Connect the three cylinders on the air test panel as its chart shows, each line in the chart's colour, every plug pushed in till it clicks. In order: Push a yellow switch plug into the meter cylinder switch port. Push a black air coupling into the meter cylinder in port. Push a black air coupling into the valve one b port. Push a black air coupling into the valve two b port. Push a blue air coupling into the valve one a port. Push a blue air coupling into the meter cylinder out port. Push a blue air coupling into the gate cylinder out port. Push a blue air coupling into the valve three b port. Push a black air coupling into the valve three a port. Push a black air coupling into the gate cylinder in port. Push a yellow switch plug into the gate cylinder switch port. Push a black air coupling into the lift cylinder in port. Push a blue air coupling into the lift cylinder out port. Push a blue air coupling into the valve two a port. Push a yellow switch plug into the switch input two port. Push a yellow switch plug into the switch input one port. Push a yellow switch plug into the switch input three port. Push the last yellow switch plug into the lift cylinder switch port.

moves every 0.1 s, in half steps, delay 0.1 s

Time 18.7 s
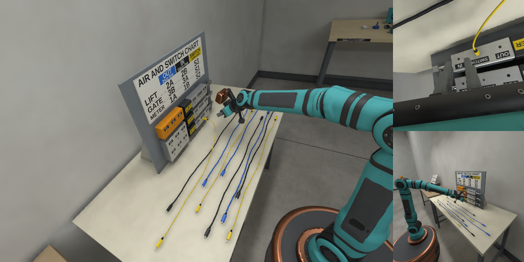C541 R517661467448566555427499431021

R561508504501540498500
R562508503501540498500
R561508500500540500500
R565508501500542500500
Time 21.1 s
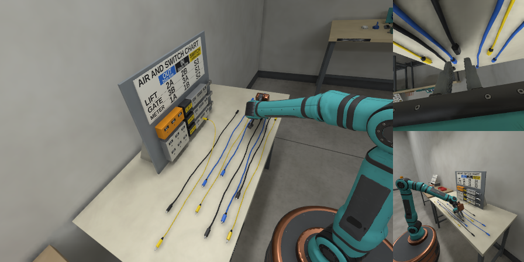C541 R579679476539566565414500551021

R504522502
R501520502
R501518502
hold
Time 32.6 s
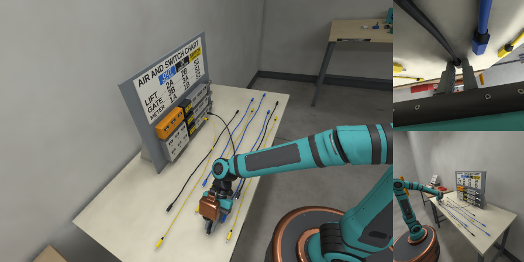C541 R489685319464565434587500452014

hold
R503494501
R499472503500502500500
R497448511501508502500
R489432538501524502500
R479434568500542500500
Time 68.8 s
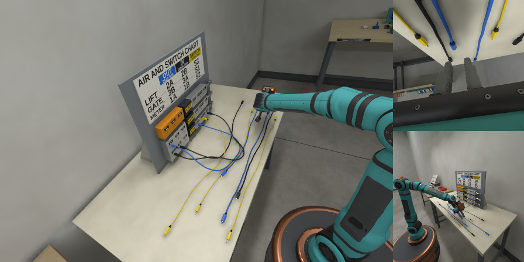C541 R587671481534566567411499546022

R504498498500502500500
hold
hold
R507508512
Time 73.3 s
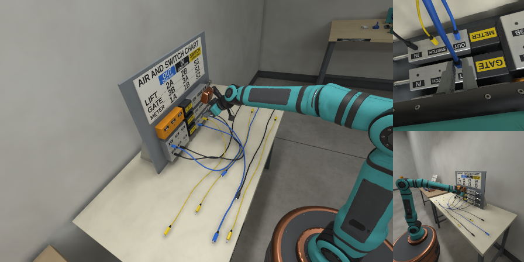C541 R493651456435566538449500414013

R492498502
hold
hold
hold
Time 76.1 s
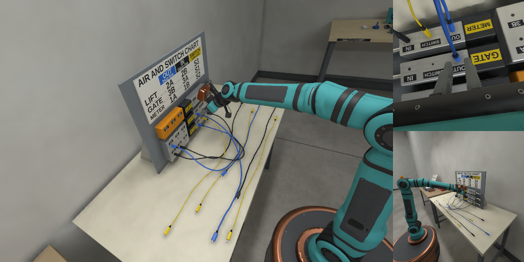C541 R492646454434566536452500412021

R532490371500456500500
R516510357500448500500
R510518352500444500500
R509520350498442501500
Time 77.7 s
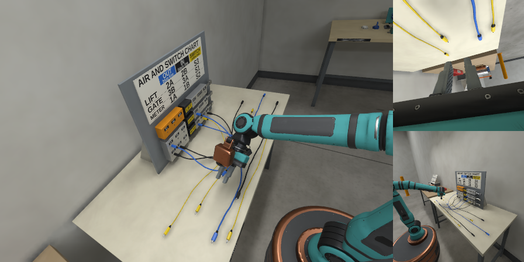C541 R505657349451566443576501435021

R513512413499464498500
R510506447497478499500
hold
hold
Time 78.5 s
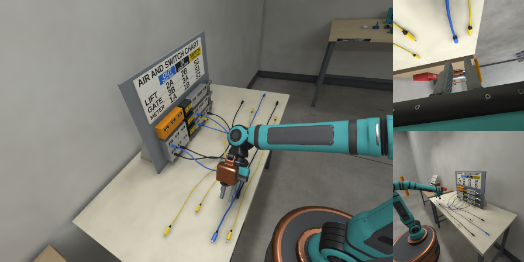C541 R506661333464565434588500452021

R452558421501504502500
R452564417501504502500
R455564424
R470560443500502500500
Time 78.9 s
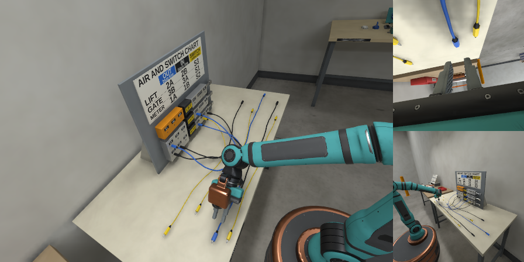C541 R497672319462566435587500450021

R482554464
R492542482
R497530490
R499524494
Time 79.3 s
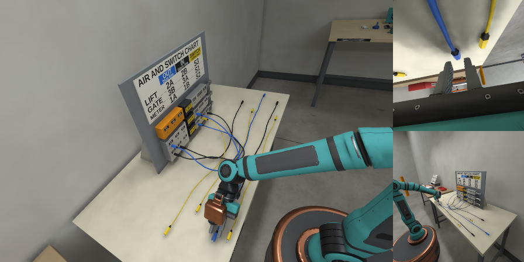C541 R494682313462566435586500450021

R500522496
hold
hold
R503498501
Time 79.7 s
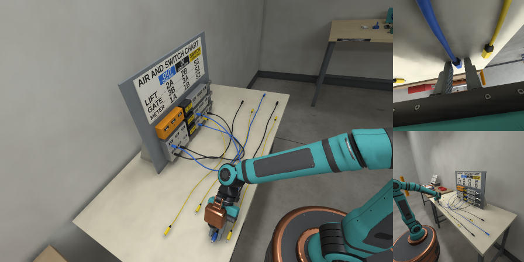C541 R493685312462566435586500450021

R503498501500500500478
hold
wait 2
R500494500
R499472503500502500500
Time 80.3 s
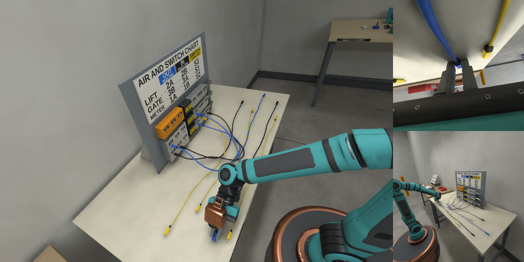C541 R493685312462566435586500450013

R500446512500506500500
R497424541501518502500
R493416577501532502500
R484426612500546500500
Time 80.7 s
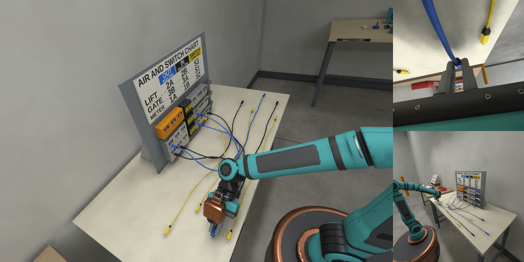C541 R493677315459566437584500446013

R482442632500556500500
R479454642500560500500
R482456644501562501500
R485454647502562501500
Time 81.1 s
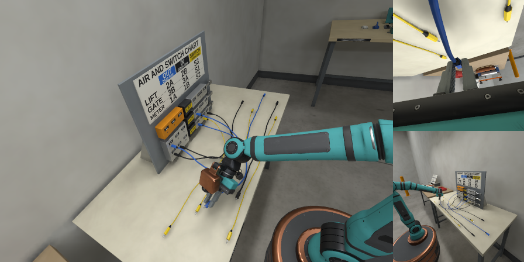C541 R490666338441565452563499422013

R485454648502564501500
R486458648503564499500
R485460649503564499500
R488462651502562501500
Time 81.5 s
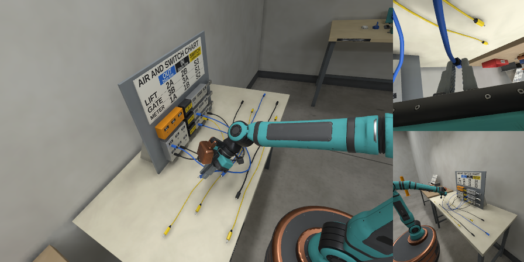C541 R486658365428566478528499404013

R489468650502564500500
R491488652504564500500
R490514648504562500500
R492546638502556502500
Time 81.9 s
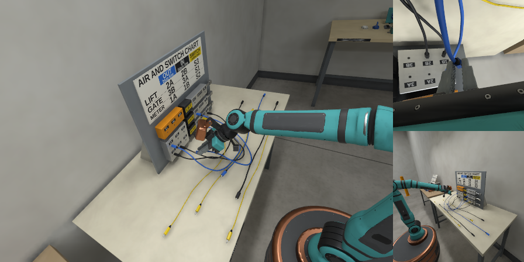C541 R484652393425566508488499401013

R490574623502550500500
R476580604502540499500
R460570589502530499500
R447548567503518501500
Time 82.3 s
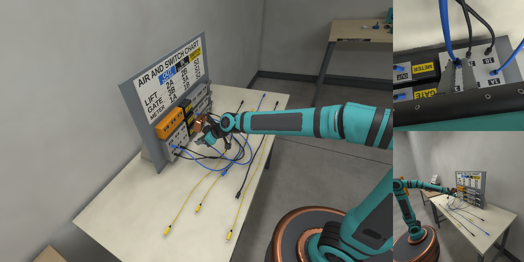C541 R481663416432566531458499409013

R446530548
R463512525
hold
R497498499500500500500
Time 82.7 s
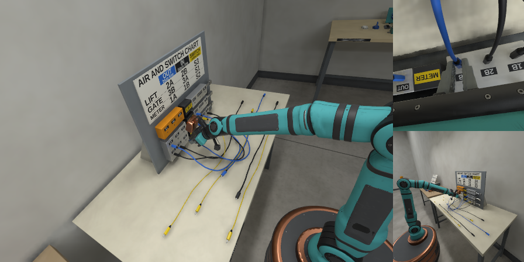C541 R472671427434566537451500413013

hold
hold
hold
R497496499
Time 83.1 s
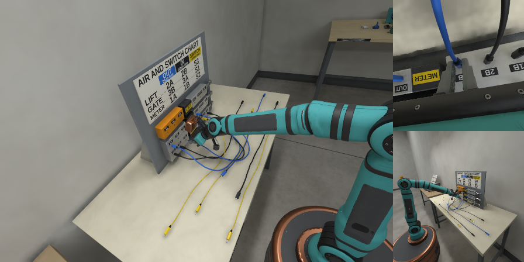C541 R472671427434566537451500413013

R493498504
R490498506
R490498506
R490496503
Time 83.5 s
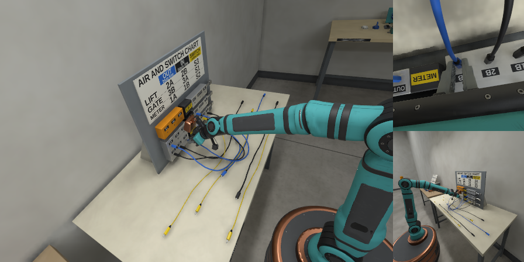C541 R470671428434566537450500413013

R490496503
R489498504
R487498505
R486498508
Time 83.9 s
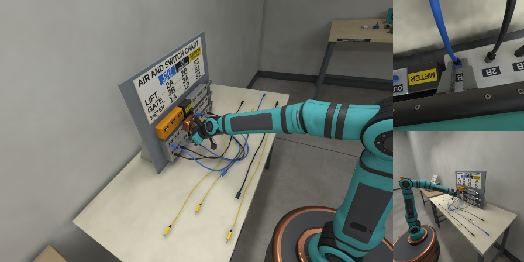C541 R469671429435566537450500413013

R484498509
hold
R502498499500500500500
R501498497501500502500
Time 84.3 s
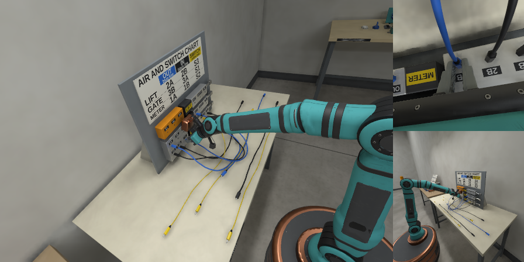C541 R468671429435567537451500413013

hold
hold
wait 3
R502498499501500502500
R502498499501500502514
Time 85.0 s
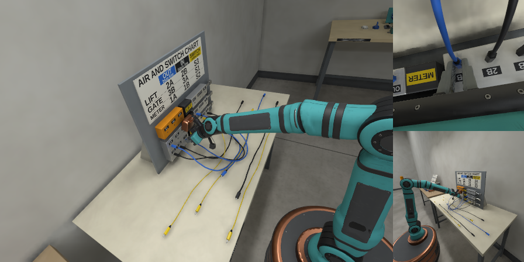C541 R468671429435566537450500413013

R502498499500500500509
hold
R501496497
R502494496
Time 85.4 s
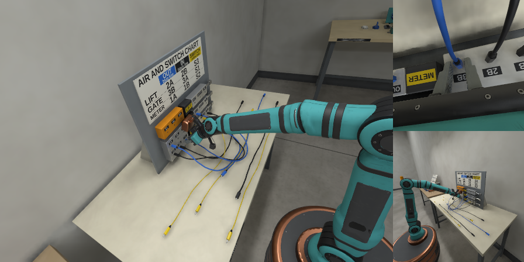C541 R468671430435566537450500413022

R516480488
R536462477
R561444458501492502500
R576436440502482499500
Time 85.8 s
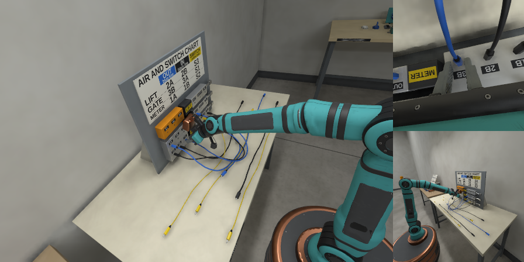C541 R470668428435566537450500413022

R580448426500466500500
R573464418500452500500
R565480414500442500500
R561486413500438500500
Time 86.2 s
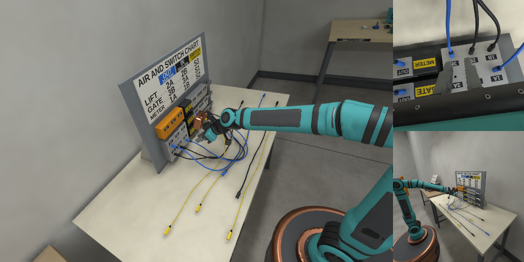C541 R484659415429566525467500406022

R561496413500436500500
R562502412498436500500
R565510413498436500500
R568518412498436500500
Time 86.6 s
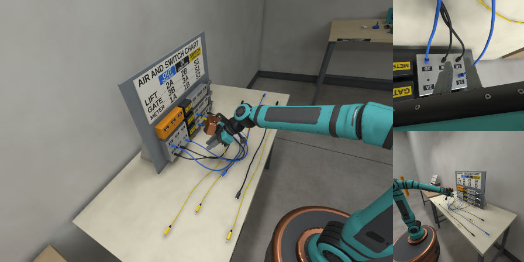C541 R495658400424565496506501400022

R569524414498436498500
R568530415499436498500
R571532416498436499500
R572532415498436499500
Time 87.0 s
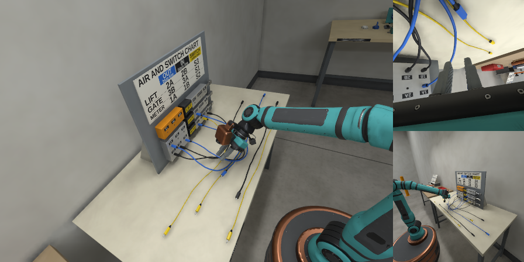C541 R508662384432566467545501411022

R574530417498436499500
R570528420498438499500
R561524434499446499500
R548520448497458497500
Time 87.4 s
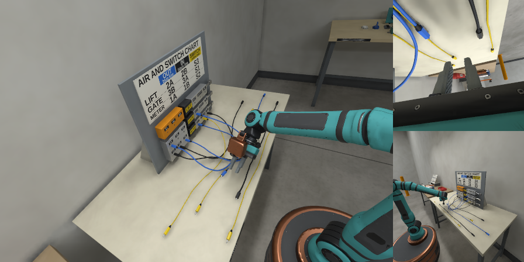C541 R521668369450565443576501435022

R529512469498474497500
hold
hold
R502498499
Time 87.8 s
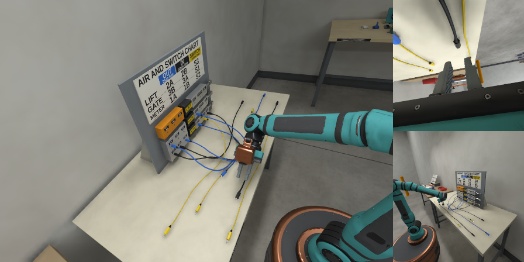C541 R527671362462565434587500450022

hold
R501500497
R494510485
R484522472503502501500
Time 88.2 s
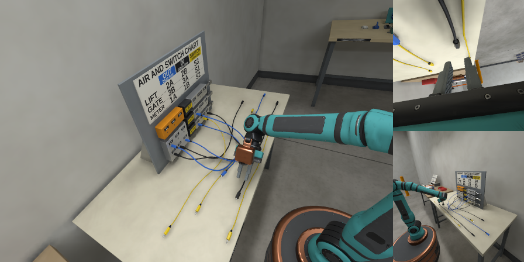C541 R527671362463565434587500451022

R477534460503504501500
R475538457
R481538463500502500500
R489534477500502500500
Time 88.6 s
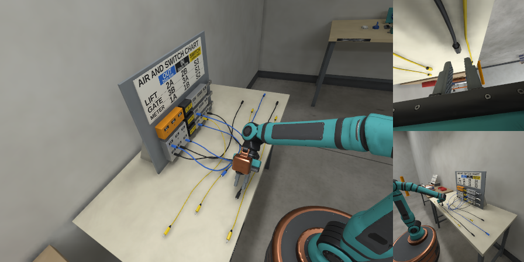C541 R523677355462566435586500449022

R494528490
R499522494
R500520496
R500518496
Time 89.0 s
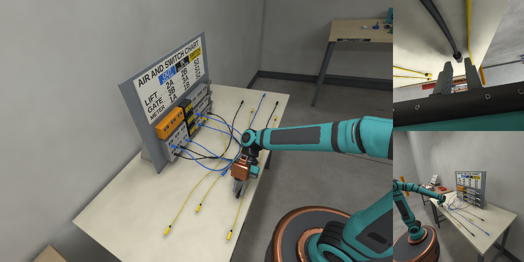C541 R521683352461566436586500449022

R501514497
hold
hold
R502498499500500500478
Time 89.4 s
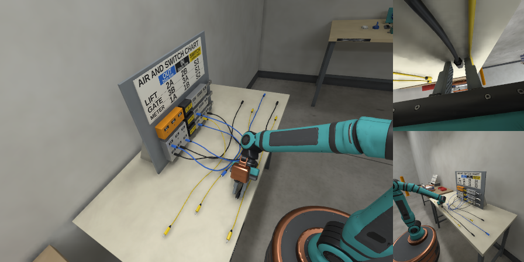C541 R521685352461566435586500449022

hold
hold
hold
R502496499
R498474501500502500500
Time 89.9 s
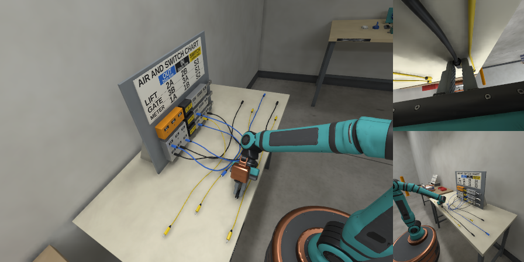C541 R521685352461566435586500449013

R495448508500506500500
R482422527500520500500
R466412552501536502500
R453420574501550502500
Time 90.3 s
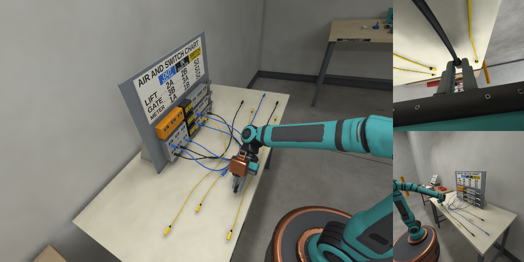C541 R519676355457566439582500442013

R446436587501558502500
R441448596499564501500
R442454599501566501500
R443456600502566501500
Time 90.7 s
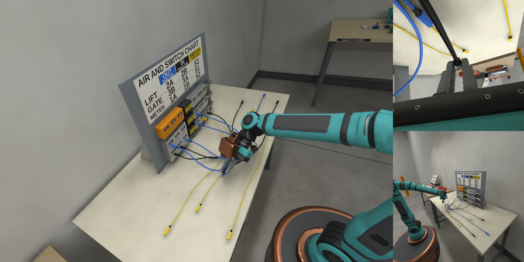C541 R509664372438566458555499417013

R444458599502566501500
R445464600502566501500
R447468600502568501500
R449474599502568502500
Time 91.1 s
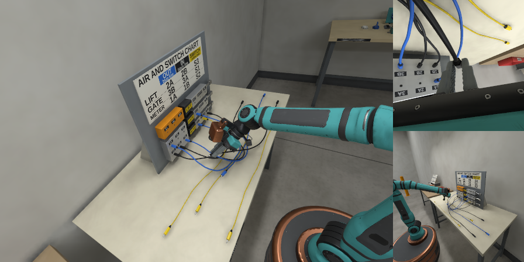C541 R498657390426566487517499401013

R448478601502566502500
R449486599504566500500
R449492601504564500500
R441496595502556502500
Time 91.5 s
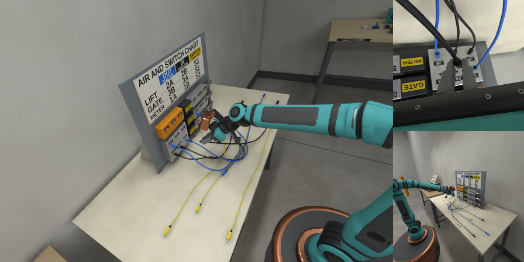C541 R488654409428567518475499403013

R429502589503546501500
R427508571503530501500
R433512550
R459506529
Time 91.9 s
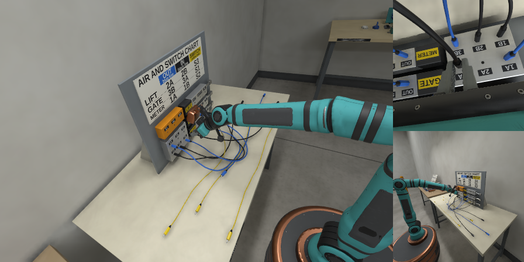C541 R476655424435566537451500413013

R481502511
hold
hold
hold
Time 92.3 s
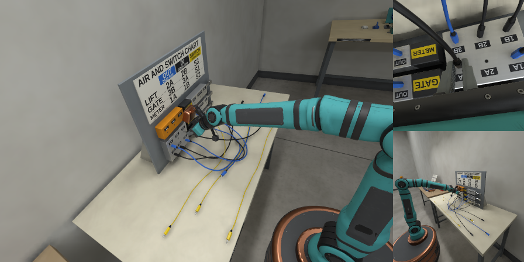C541 R472656427435566537451500413013

hold
R498498501
R495498503500502500500
R491498505
R489496504
R489496504
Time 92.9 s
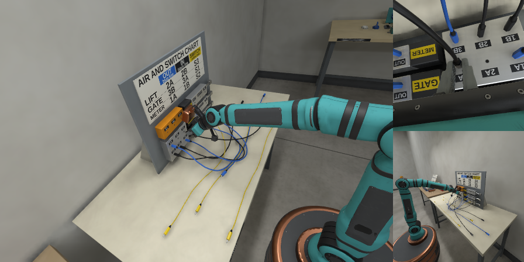C541 R471656428435566538450500413013

R490496503
R491498505
R490498506
R488498507
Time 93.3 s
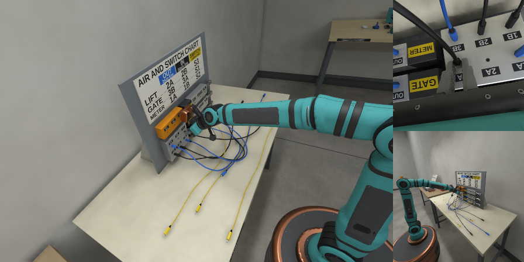C541 R469656429435566538450500414013

R486498508
R488498507
hold
R502498499501500502500
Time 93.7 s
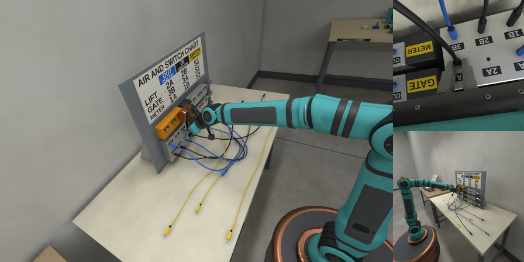C541 R468656429435567537450500413013

hold
hold
hold
hold
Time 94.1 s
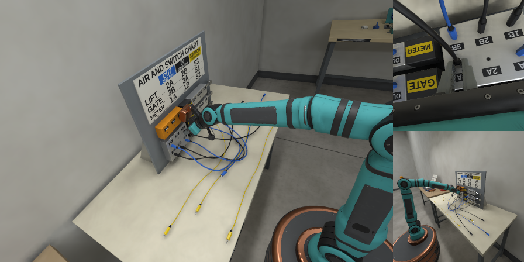C541 R468656429435566538450500413013

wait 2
R502498499501500502515
R502498499501500502508
hold
R501496497
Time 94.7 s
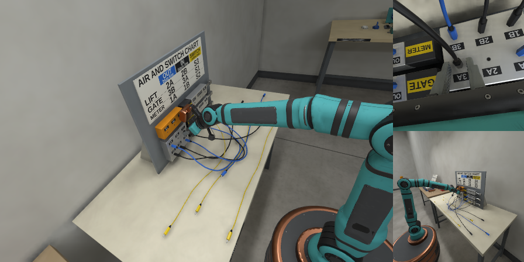C541 R468656429435566538450500413027

R504494495
R516480488
R537464481
R569448479500506500500
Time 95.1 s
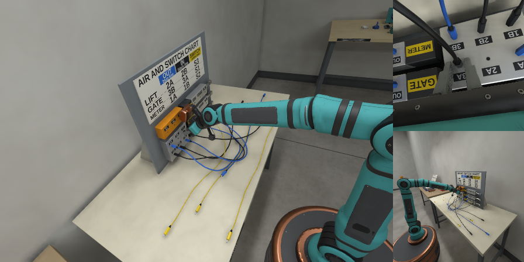C541 R469655429435566538450500413021

R594444487500516500500
R615458514500530500500
R624478543500540500500
R629498561499548498500
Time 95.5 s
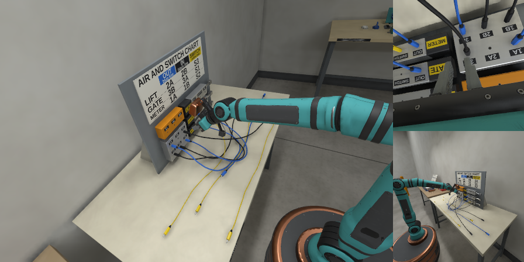C541 R484646427438565543442500418021

R629506570500552497500
R629508573501554499500
R629510572501554499500
R631512572501556498500
